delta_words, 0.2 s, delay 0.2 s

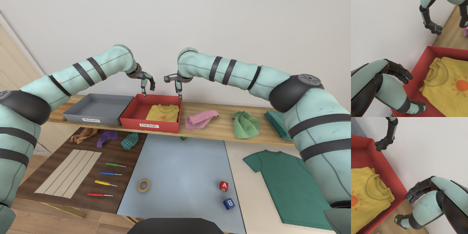R 17 287 509, 0 100 5, -16 -5 99, 35, tips 13 16 104, 17 63 105, 4 64 105. L -133 283 525, 1 100 2, -43 2 -90, 49, tips 12 -8 105, 18 -70 105, 3 -70 105. Base. Head 0 40. Camera 793, 0 65 76, 100 0 0

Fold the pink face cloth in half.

R right 49 down 2 near 27 tipaway 7 cw 7 tipleft 1 close 15t501513498i500491498m500494498 L left 4 up 4 near 23 tipaway 1 cw 4 tipright 1 open 1t500500500i500500500m500500500 B500500500 E500500
